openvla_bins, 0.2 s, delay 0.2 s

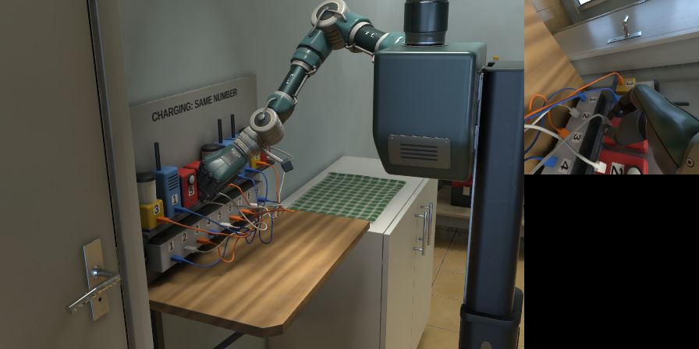R -132 56 1340, -51 70 50, -52 21 -83, 2, tips 15 35 124, 16 59 125, 7 45 63, -11 43 56, -22 42 51. Base. Camera 625, -3 -96 -29

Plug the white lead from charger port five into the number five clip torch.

123 128 129 135 128 127 0 128 128 128 128 128 128 128 128 128 128 128 128 128 128 128 128 128 128
